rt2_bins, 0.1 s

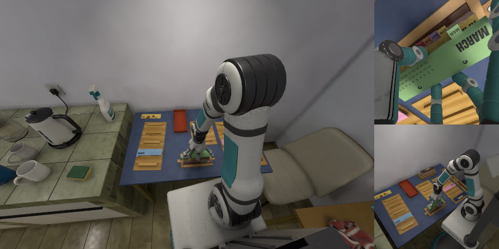R 385 13 83, -1 1 -100, 99 -17 -1, 49, tips 0 -33 147, 96 -31 142, 19 26 147, -19 26 146, -96 -31 142. Base. Camera 16 168 844, 62 -16 -77, -24 -97 0

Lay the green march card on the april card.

0 128 128 128 128 128 128 200 128 128 128 128 128 128 128 128 128 128 128 128 128 128 128 128 128 128
